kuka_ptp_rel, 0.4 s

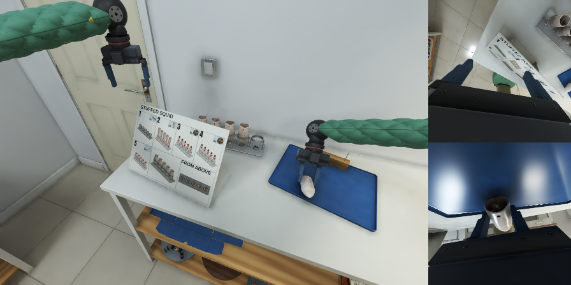R joints 95 57 -120 97 125 -88 -129, 636 -373 39, -64 23 -74, -34 -94 0, 44. L joints 105 50 -93 97 -79 98 -133, 806 298 374, 0 0 -100, 0 -100 0, 110. Torso joints 726. Base. Camera 151 -1 636, 77 0 -63, 0 -100 0

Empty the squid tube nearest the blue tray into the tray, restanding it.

R: PTP_REL {A1 -0.44, A2 -1.41, A3 -0.81, A4 -2.87, A5 4.07, A6 -2.89, A7 -1.99}
R: GRIP(34.3)
L: PTP_REL {A1 -0.01, A2 0.03, A3 0.00, A4 0.05, A5 -0.01, A6 -0.02, A7 0.03}
